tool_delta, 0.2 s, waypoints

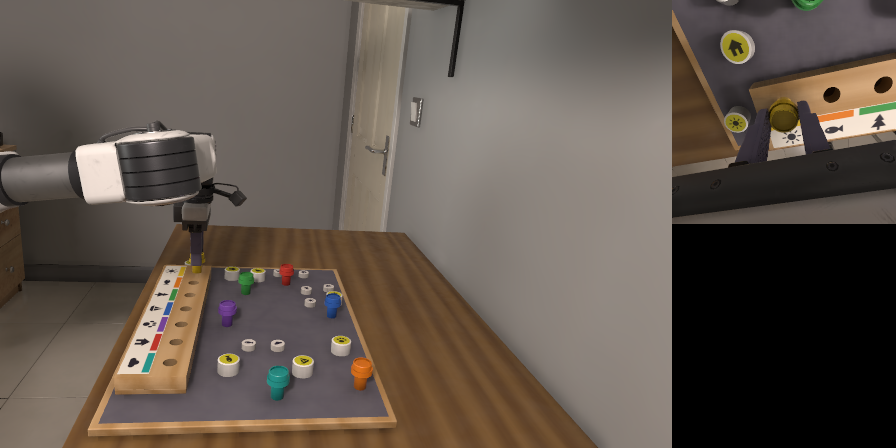R -257 384 995, 1 100 0, 17 0 -99, 30. Base. Camera 459, 2 28 96, 100 -9 0

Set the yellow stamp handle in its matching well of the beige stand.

R500500512500500500470 B500500500
